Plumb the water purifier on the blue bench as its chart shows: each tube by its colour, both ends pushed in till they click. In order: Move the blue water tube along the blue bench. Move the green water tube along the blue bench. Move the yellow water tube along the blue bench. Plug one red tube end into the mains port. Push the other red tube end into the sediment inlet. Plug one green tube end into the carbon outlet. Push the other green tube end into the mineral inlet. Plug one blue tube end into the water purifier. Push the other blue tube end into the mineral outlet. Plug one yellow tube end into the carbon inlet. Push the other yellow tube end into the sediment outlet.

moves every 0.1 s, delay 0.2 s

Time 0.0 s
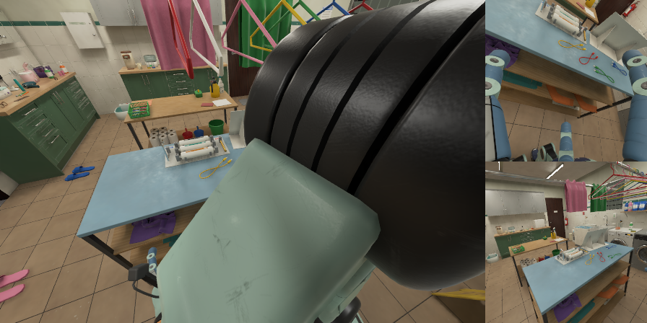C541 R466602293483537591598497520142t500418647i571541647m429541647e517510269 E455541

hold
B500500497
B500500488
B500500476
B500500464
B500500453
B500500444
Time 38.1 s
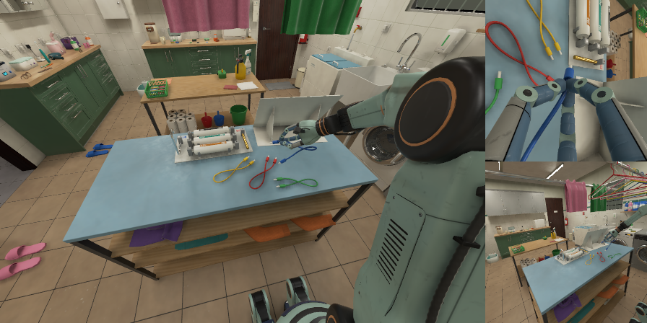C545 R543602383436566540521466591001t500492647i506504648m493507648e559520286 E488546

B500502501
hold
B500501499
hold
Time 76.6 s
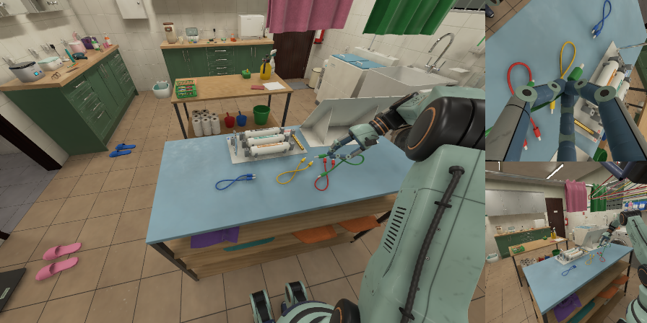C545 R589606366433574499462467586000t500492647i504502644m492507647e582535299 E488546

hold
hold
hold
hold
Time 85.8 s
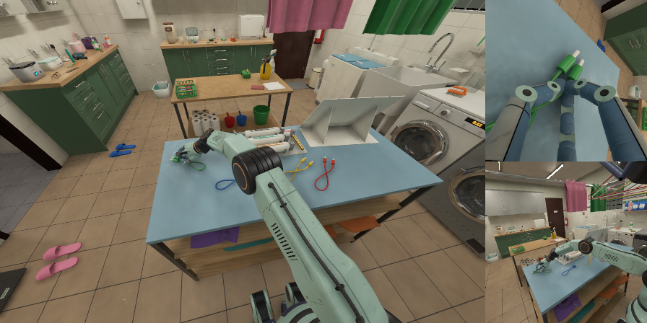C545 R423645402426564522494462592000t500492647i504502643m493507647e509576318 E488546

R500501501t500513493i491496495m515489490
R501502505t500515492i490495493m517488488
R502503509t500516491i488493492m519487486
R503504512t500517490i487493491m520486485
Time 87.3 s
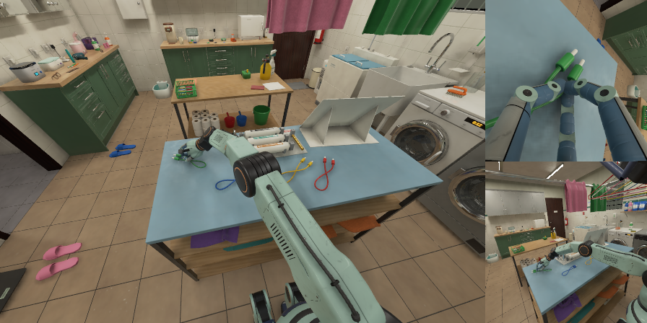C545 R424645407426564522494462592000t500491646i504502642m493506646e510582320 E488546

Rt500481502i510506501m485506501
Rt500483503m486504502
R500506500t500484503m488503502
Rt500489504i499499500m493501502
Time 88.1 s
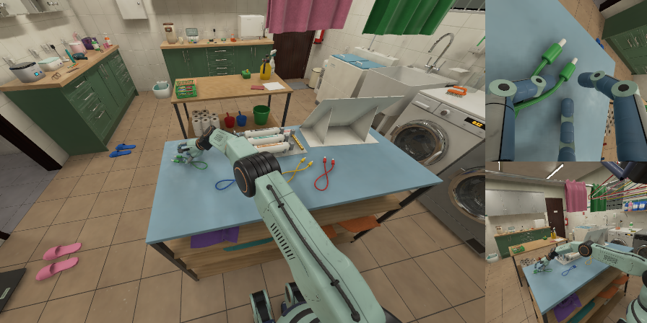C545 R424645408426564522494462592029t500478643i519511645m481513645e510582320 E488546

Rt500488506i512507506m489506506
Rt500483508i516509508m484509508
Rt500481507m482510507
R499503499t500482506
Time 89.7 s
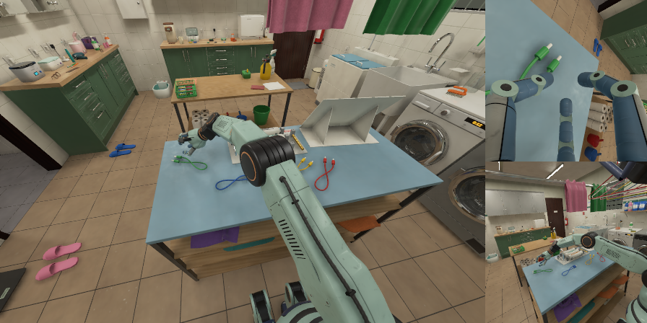C546 R430629405426564522494462592037t500474647i522513647m477513647e514566317 E488546

R530460510499515504500t500501499i498499499m503499499
R534456511499517505500t500506498i492495497m509495496
R534459511500517505500t500503499i496498499m504498498
R537462510500517504500t500508497i491495496m510494496
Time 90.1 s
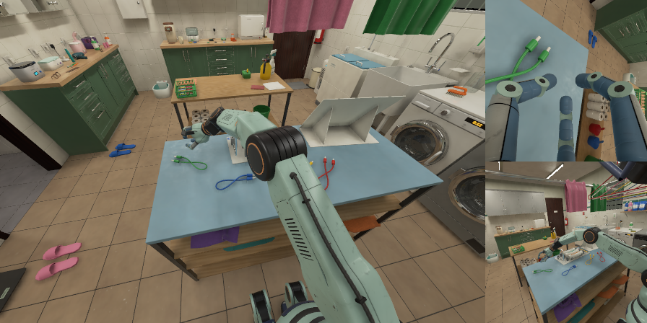C545 R439616409428561533511463592029t500477646i519511646m481511646e521552312 E488546

R539464508500517504500t500510496i488493494m513493494
R541464507500517505500t500497502i504502502m496502502
R543468506500517505500
R545473504499518504500
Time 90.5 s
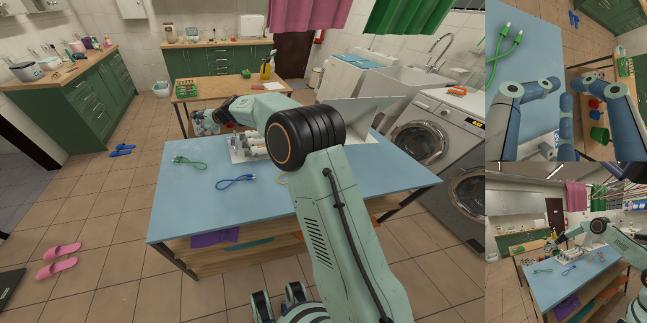C545 R456599413434556551537465586005t500487643i508505642m493505642e529537304 E488546

R548477503499518503500
R549479501500518504500
R551483499500518503500
R553490497499518501500
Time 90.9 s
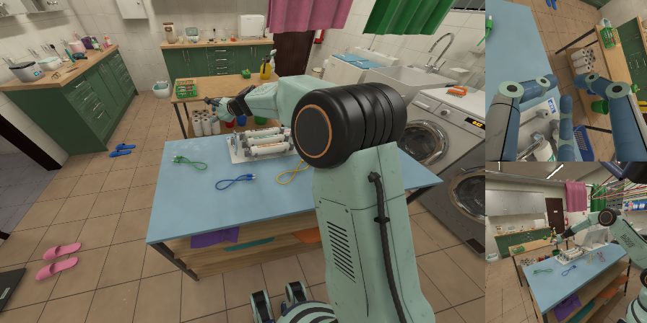C545 R477587415446552566560469573025t500479647i518510646m483510646e537527294 E488546

R553496494499517500500
R553500493499517500500
R553504491499517500500
R551510488498516499500
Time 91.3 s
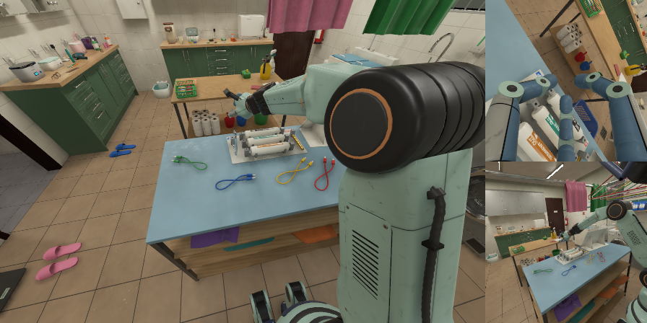C545 R500583414463551578578471555026t500479647i518510646m482510646e542520285 E488546

R550515486497516498500
R550518485497516497500
R548522485497516497500
R546525483497515497500
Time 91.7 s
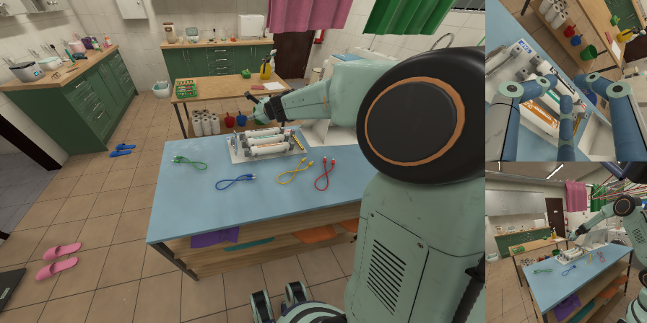C545 R523587409483553583589472536026t500479647i518510646m482510646e546516279 E488546

R545529482497515497500
R544530481497515497500
R542531481496515497500
R541533480495515498500
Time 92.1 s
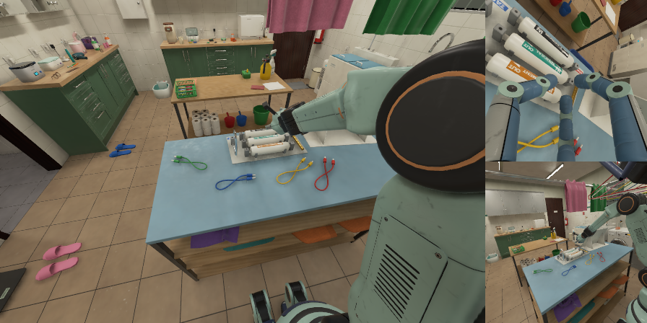C545 R544597402504557582594470516026t500479647i518510646m482510646e547515278 E488546

R539535480495515498500
R538535480495515497500
R536536479495515497500
R534536479495515498500
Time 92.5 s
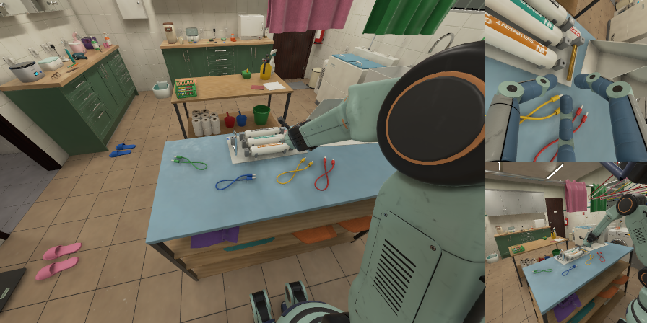C545 R562612393523562575595468497026t500479647i518510646m482510646e549517281 E488546

R534537479495516498500
R533538478496517498500
R525529483497513498500
R512514492
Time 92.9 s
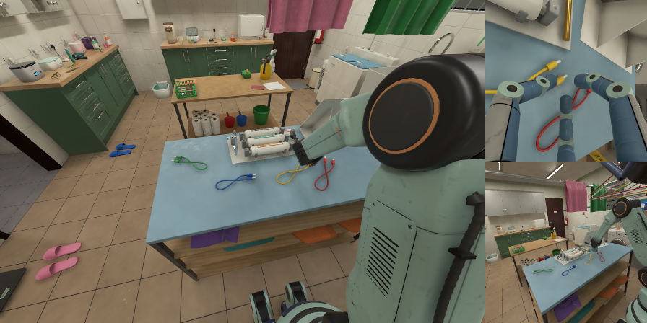C545 R578627383541566563591465478026t500479647i518510646m482510646e550521289 E488546

hold
hold
hold
R498510509499505500500
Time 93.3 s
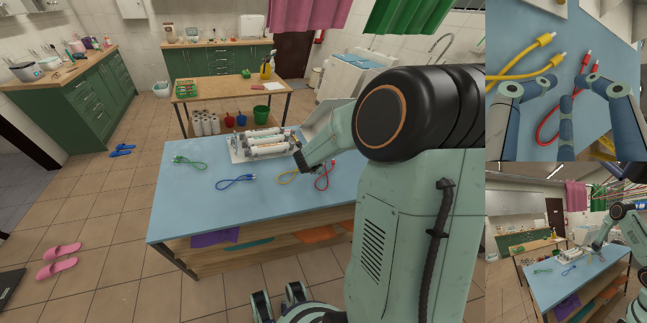C545 R583633380547567558588463471026t500479647i518510646m482510646e550523291 E488546

R496519517499509500500
R495523520499509500500
R496521516500507500500
R498517508500504500500
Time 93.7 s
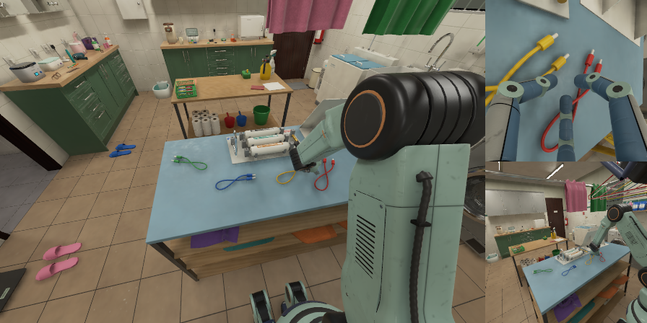C546 R582638385551567553586463464026t500479647i518510646m482510646e548529299 E488546

R499512502
R500507500
hold
hold
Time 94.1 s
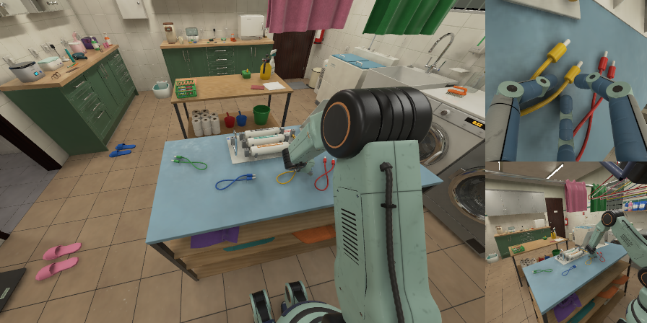C545 R581645388554568550584463460025t500480646i518510646m482510646e548534304 E488546

Rt500503500i496498500m504498500
hold
Rt500503501i496498500
Rt500503501i495498500m504498500
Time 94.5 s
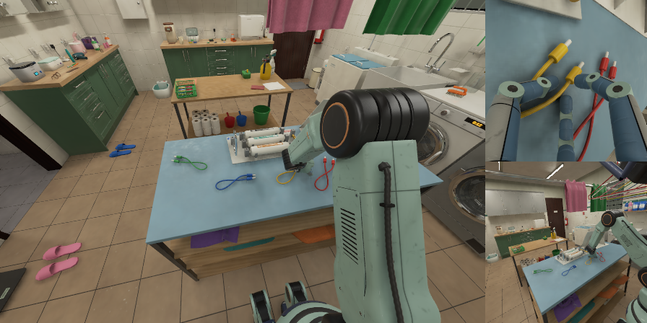C545 R581645388554568550584463460021t500482646i517509647m484509646e548534304 E488546

Rt500503501i496498500m504498500
Rt500504500i496497500m504498500
Rt500505500i495497500m504498500
Rt500505500m504498500
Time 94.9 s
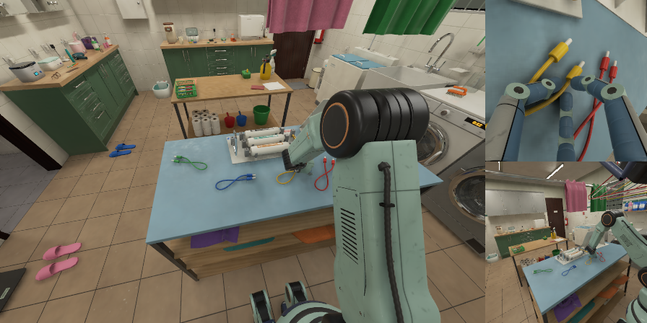C545 R581645388554568550584463460011t500487646i512507647m488507646e548534305 E488546

Rt500505500i495497500m504497500
Rt500506500i495497500m505497500
Rt500507499i495497500m506496499
Rt500508499i495497500m502498499
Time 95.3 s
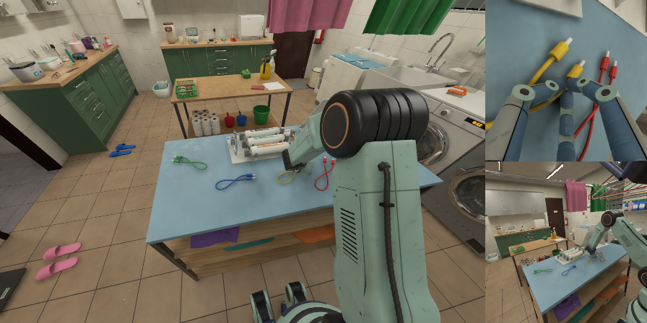C545 R581645388554568550584463460004t500490648i507504647m490506648e548534305 E488546

Rt500506498i497498499m504497498
Rt500511494i490494493m512492493
Rt500516491i483490488m519487488
Rt500518490i480488486m521485486
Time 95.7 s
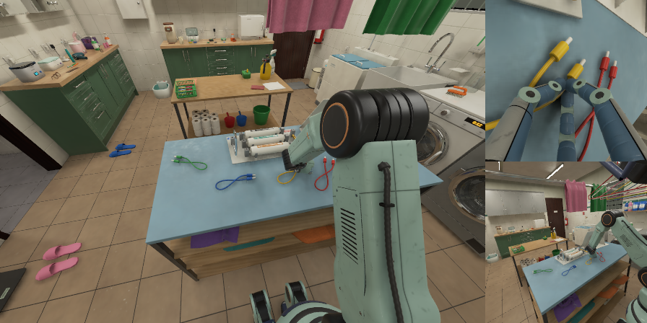C545 R581645388554568550584463460001t500492649i505504648m491508649e548534304 E488546

Rt500518490i481488486m521486486
R500501500
R500502500t500519489i481488485m521486485
R500502500i480488485m522486485
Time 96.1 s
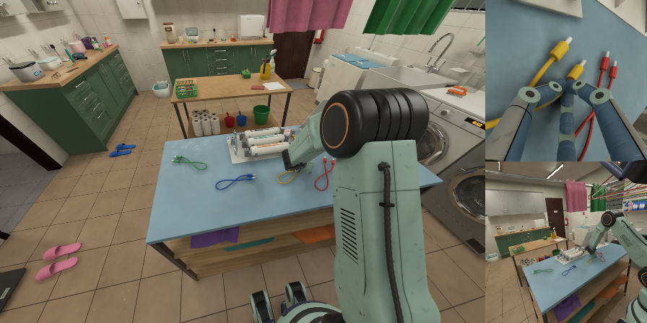C545 R581645388554568550584463460000t500493648i504503648m492506648e548534305 E488546

R500502500t500517490i483489487m519487487
Rt500518490i481488486m521486486
Rt500520488i479487484m523485484
hold
hold
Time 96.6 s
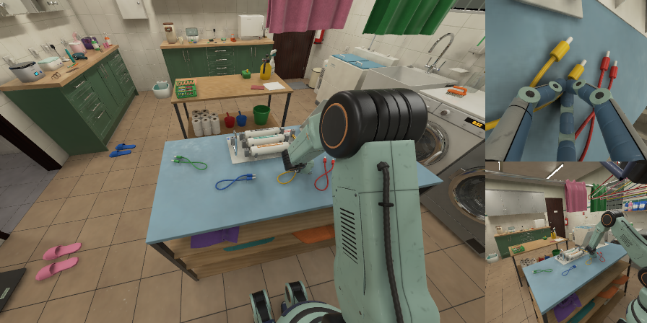C545 R581646388554567550584463460000t500493648i504503648m492506648e548534305 E488546

hold
R500501500
R500496500
R500488500
R500476500t500515492i485490489m517489489
R500466500t500512494i490493493m512491493
R500461500
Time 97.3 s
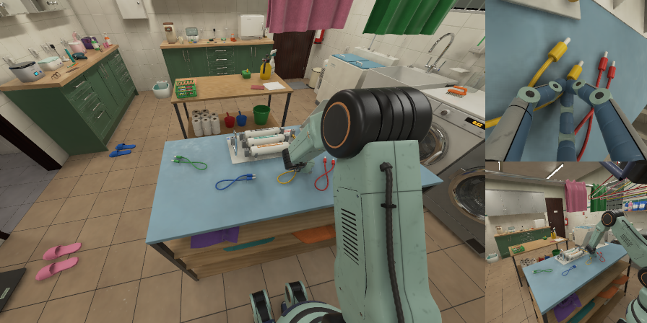C546 R581642388554568550584463460000t500493648i503503647m492506648e548531301 E488546

R500461500
R500461501t500512494
R500461501
R496462499
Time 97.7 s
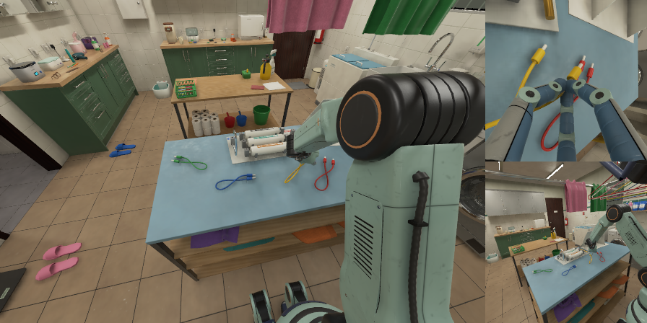C545 R581625388554568550584463460000t500493649i504503648m492506648e548523292 E488546

R489464497
R475468493
R462474489
R454480487i488493493m514491492
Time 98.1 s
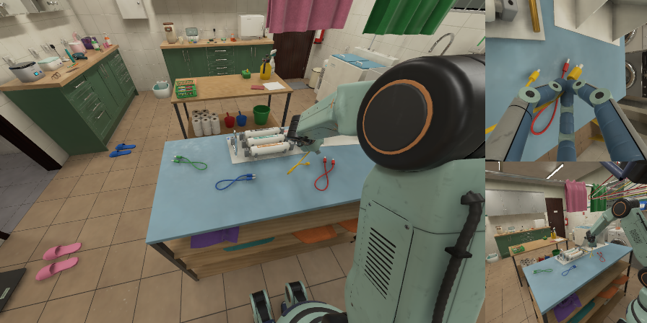C545 R578609387554567551584463460000t500493649i504503648m492506648e547518282 E488546

R452484487t500514492i486491491m516490490
R452486487t500516491i485490489m517488488
R454487487t500517490i483489487m519487487
R471492492t500519490i481488486m521486486
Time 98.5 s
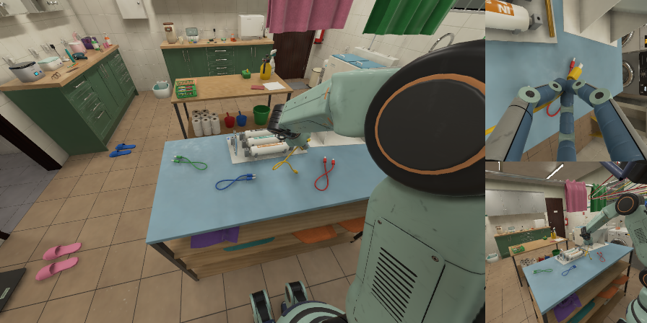C545 R558600381554567551584463460000t500492649i503503648m492506648e543515276 E488546

Rt500520488i480488484m523485484
Rt500518490i482489487m520487487
R501500500t500514493i488492492m514490491
Rt500512494i490494494m512492493
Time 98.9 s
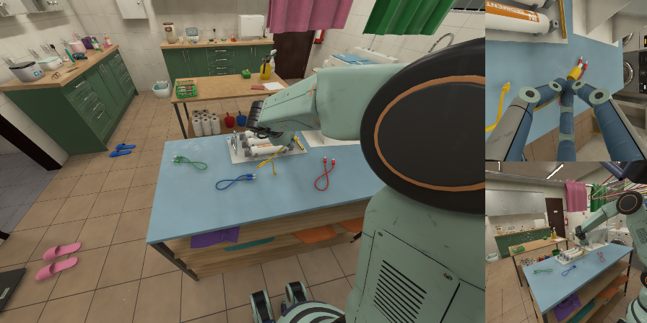C545 R548598378554568550584463460000t500492649i503502647m493506648e541515275 E488546

Ri490494493
hold
hold
hold
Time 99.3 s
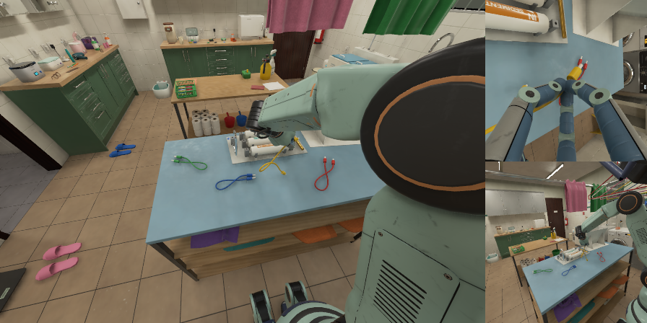C545 R548597378554568550584463460000t500492649i503503647m492506648e541515275 E488546

hold
hold
hold
hold
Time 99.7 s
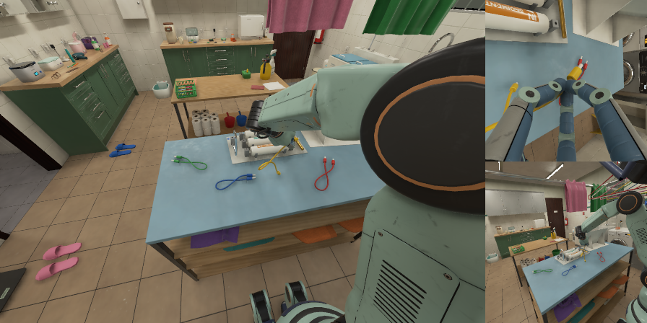C545 R548597378554568550584463460000t500492649i503503647m492506648e541515275 E488546

hold
hold
hold
hold
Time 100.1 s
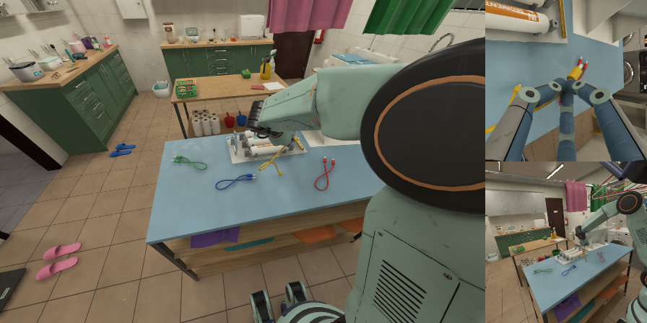C545 R548597378554568550584463460000t500492649i503503647m492506648e541515275 E488546

hold
hold
hold
hold
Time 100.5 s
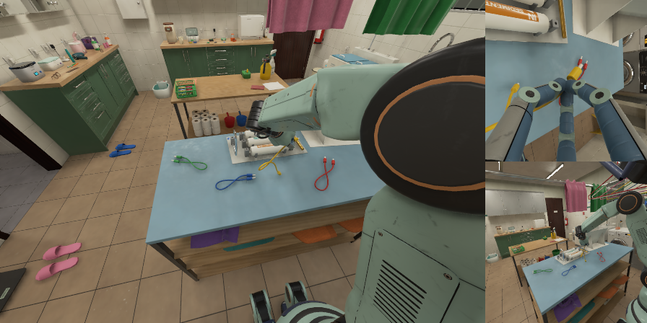C545 R548597378554568550584463460000t500492649i503503647m492506648e541515275 E488546

hold
hold
hold
hold
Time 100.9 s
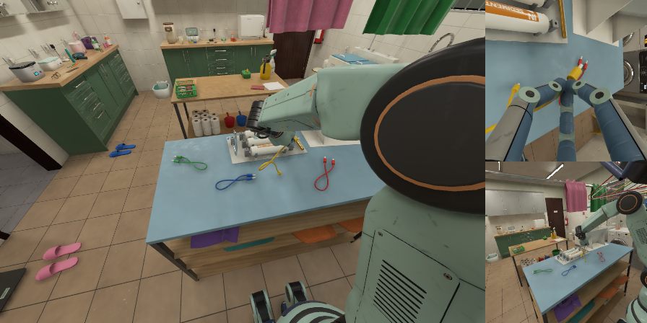C545 R548597378554568550584463460000t500492649i503503647m492506648e541515275 E488546

hold
hold
hold
hold
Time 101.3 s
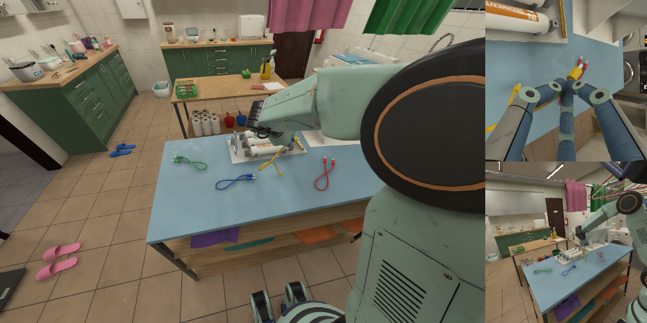C545 R548597378554568550584463460000t500492649i503503647m492506648e541515275 E488546

hold
hold
hold
hold
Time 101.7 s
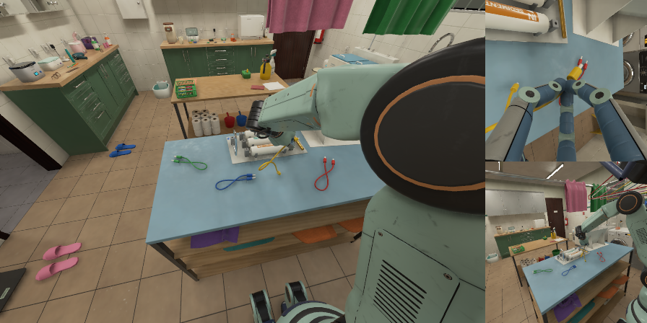C545 R548597378554568550584463460000t500492649i503503647m492506648e541515275 E488546

hold
hold
hold
hold
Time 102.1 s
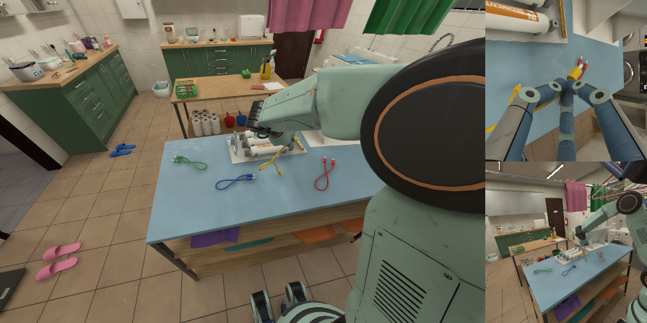C545 R548597378554568550584463460000t500492649i503503647m492506648e541515275 E488546

hold
hold
hold
hold
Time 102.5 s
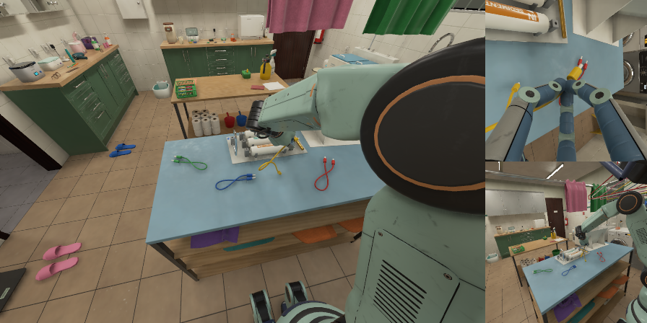C545 R548597378554568550584463460000t500492649i503503647m492506648e541515275 E488546

hold
hold
hold
hold
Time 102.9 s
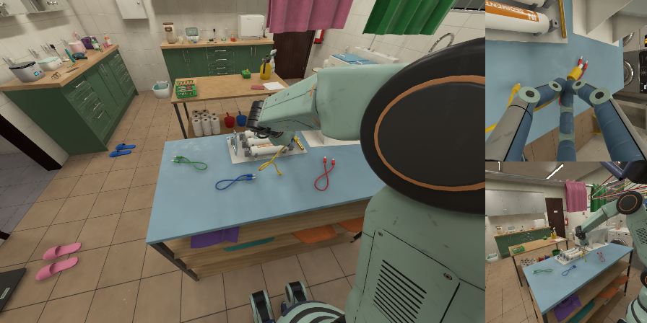C545 R548597378554568550584463460000t500492649i503503647m492506648e541515275 E488546

hold
hold
hold
hold
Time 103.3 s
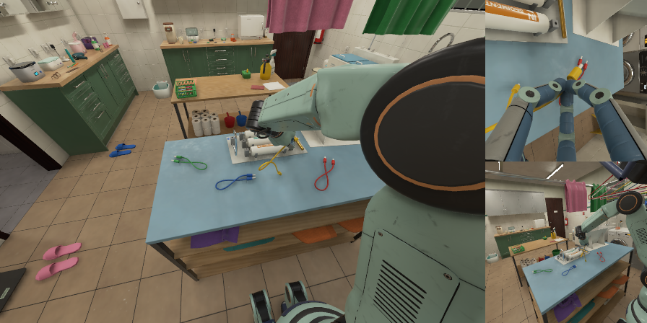C545 R548597378554568550584463460000t500492649i503503647m492506648e541515275 E488546

hold
hold
hold
hold
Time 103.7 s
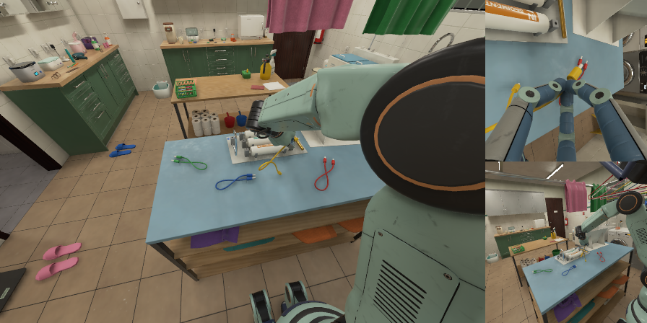C545 R548597378554568550584463460000t500492649i503503647m492506648e541515275 E488546

hold
R490492498500492499500
R480484495501484499500
R476482491501481499500t500513493i489493492m514491491
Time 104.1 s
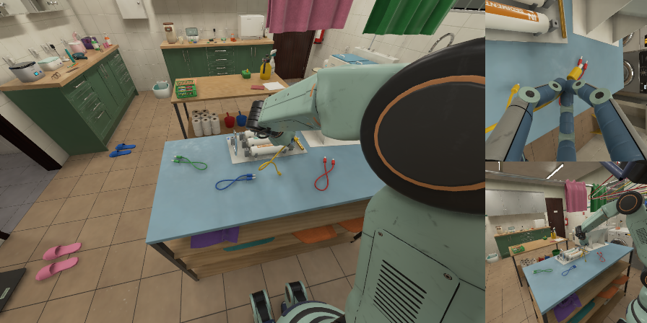C546 R546596378552567553585463464000t500492649i503503647m492506648e542514273 E488546

R475485489501481499500t500515492i487492491m515490490
R475487489502481499500t500516491i485491489m517489488
R475488489503481499500t500518490i483490488m519488487
R476490488503481500500t500519489i481489486m521487485
